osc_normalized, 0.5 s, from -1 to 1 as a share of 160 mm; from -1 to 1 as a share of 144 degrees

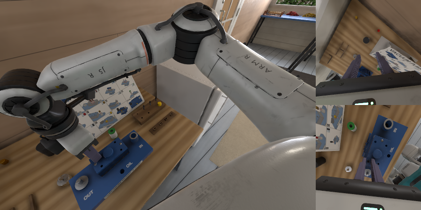R 356 93 934, 0 0 -100, -85 -53 0, 18. L 540 282 1087, 0 0 -100, 91 -41 0, 54. Base. Camera 143 -34 1310, 63 -29 -72, -42 -91 0

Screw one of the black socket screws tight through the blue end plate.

[0.000, 0.000, 0.000, -0.002, -0.001, 0.431, 0.73, 0.000, 0.000, 0.000, 0.000, 0.000, 0.000, 0.15, 0.000, 0.000, 0.000]
